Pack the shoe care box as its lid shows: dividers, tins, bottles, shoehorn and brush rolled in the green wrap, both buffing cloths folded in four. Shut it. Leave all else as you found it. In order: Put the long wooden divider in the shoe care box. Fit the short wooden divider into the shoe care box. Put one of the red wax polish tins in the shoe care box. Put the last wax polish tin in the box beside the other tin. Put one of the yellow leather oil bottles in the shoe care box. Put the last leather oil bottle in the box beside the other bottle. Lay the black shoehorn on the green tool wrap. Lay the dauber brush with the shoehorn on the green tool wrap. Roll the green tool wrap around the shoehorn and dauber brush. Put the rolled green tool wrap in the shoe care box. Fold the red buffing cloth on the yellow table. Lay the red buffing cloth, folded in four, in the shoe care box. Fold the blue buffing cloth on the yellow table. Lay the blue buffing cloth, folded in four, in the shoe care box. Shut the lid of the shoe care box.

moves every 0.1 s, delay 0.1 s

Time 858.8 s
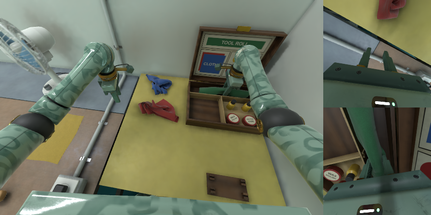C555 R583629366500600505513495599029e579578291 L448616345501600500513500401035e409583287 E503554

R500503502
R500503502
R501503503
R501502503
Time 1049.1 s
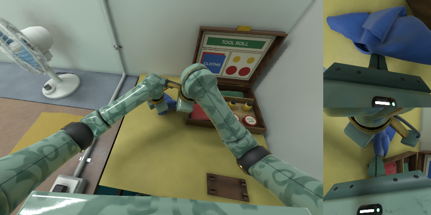C555 R517610330489593535512466593002e568600273 L498634341514597518545510412002e435593286 E503554

L487488502500505500500
L487488502500505500500
L487488501500504500500
L488488501500504500500
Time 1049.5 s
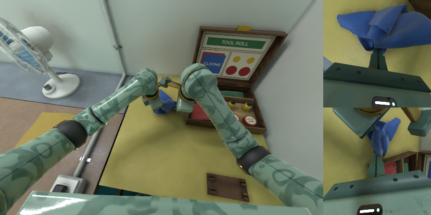C555 R517610330489593535512466593002e568600273 L493629341515597518540511409002e430591287 E503554

L492492501
hold
hold
hold
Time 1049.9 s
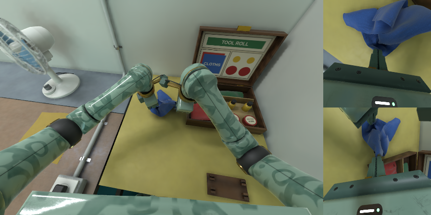C555 R517610330489593535512466593002e568600273 L490626342516597517536511407002e427590287 E503554

R499496502501501499500e502496505 L496494500502503501500
R498493504501502499500e503493509 L491487502504506502500
R498490505501503499500e503490512 L487481503506507503500
R498488506502503499500e502489513 L484478504507509504500
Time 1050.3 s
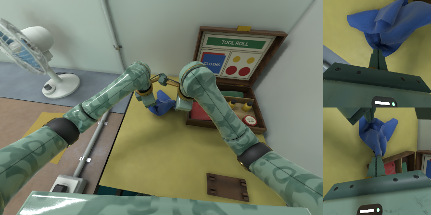C555 R516608331490593536514465593002e569599275 L487622342515597520531515406002e425589288 E503554

R498487507502504499500e502488514 L483477504507510504500
R497487507502504499500e501487514 L483476504508510504500
R497487507502504499500e501486514 L484475504508509503500
R498486507502504499500e502485514 L484475504508509503500
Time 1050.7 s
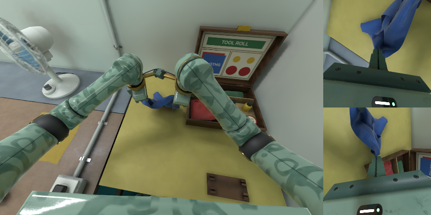C555 R515603334494592540518462591002e569593281 L480612344513595530516528405002e418586288 E503554

R498485507502504499500e505481516 L485475504508510504500
R498484506502503499500e507478518 L486474505508510504500
R498481506504502499500e509477517 L488473505508508502500
R499479507506500499500e510477515 L490472504508506501500
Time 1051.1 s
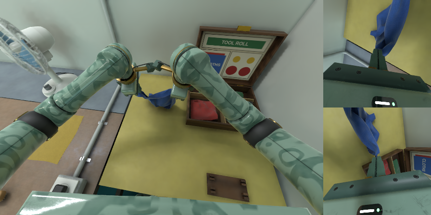C555 R514596337498590543522459588002e571586287 L474601346513591539502539408001e412582289 E503554

R499475507508498499500e510477513 L493469505509504500500
R499473507509497499500e510477512 L495468505510503500500
R499472507509497498500e509476511 L496468505510503499500
R500472506509496498500e509476510 L496468505510504499500
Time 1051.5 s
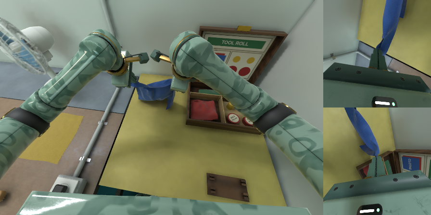C555 R513586341498585553519448583002e575576293 L471588348515585550496551414001e408578290 E503554

R500471506510496498500e506481508 L497467505510504499500
R500472506510497498500 L497468504509503499500
R499477505508498499500 L497474503508502499500
R499484503505498499500 L498482502506502499500
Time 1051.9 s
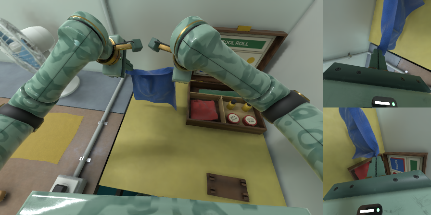C555 R513574343498576564514436576002e577567297 L469575350519577561493563423001e405574291 E503554

R500492501 L500491501
R500497501501500500500
hold
R500500499
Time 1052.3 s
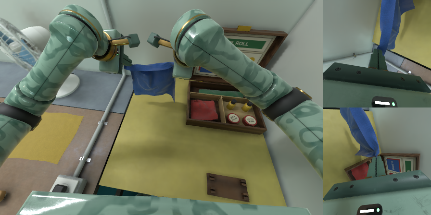C555 R513571344497574567513434574002e577566298 L469572350520575563492566425001e404573291 E503554

hold
hold
hold
hold
